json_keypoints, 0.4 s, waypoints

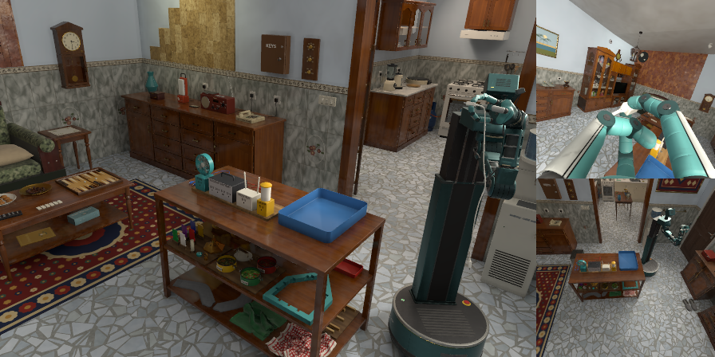R 454 -296 765, 7 -97 25, -96 -13 -25, 20, tips 0 30 107, 11 6 149, -11 6 150. Base. Camera 1866 -983 1040, -92 -3 -39, -4 100 3
{"arm": {"points": [445.6, -180.5, 734.8, 473.0, -293.7, 769.8, 434.4, -299.0, 759.7], "thumb": [0.0, 29.9, 106.8], "index": [10.8, 6.2, 149.5], "middle": [-11.2, 6.5, 149.7]}, "base": [0.0, 0.0, 0.000]}

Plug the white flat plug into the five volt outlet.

{"arm": {"points": [445.5, -180.2, 735.0, 474.0, -293.3, 770.3, 433.0, -299.0, 759.6], "thumb": [0.0, 29.8, 106.8], "index": [-12.7, -7.5, 131.2], "middle": [12.5, -7.4, 131.3]}, "base": [3.3, 0.0, -0.005]}
